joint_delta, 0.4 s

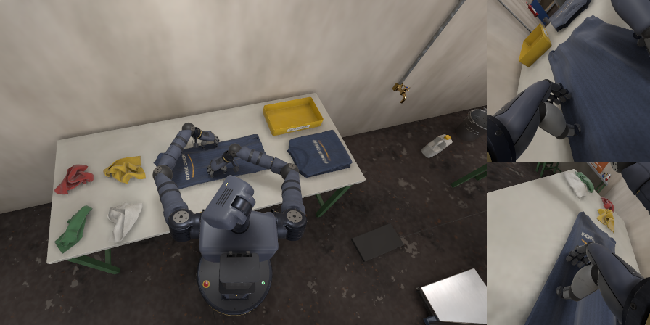R joints 68 12 -80 82 92 -63 -42, 467 106 832, 0 0 -100, -25 97 0, 59, tips 15 10 125, 21 84 125, 4 84 126, -13 85 122, -27 87 109. L joints 69 29 -67 54 99 -67 -60, 659 163 831, 0 -1 -100, -26 96 0, 59, tips 14 -10 124, 21 -84 125, 4 -84 125, -13 -84 121, -28 -87 109. Torso joints 642. Base. Camera -226 30 2170, 50 -5 -87, -2 -100 5

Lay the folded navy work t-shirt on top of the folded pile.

R495493498492500501492501t500500500i500500500m500499500r500500500l500499500 L504498482493515509492501t500500500i500500500m500501500r500500500l500500500 B500500500
